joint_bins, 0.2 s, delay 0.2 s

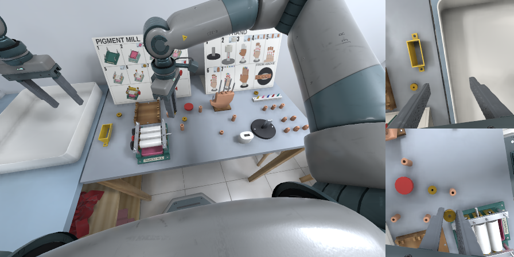R joints 109 17 -101 112 -75 79 -154, 491 1 112, 0 -1 -100, -91 40 0, 24. L joints 111 60 -102 101 -79 93 -140, 583 399 147, 1 0 -100, 2 100 0, 80. Torso joints 606. Camera 127 -11 500, 56 -11 -82, -19 -98 0

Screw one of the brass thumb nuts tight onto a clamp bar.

127 126 128 127 126 127 129 0 128 128 128 128 128 128 128 159 128
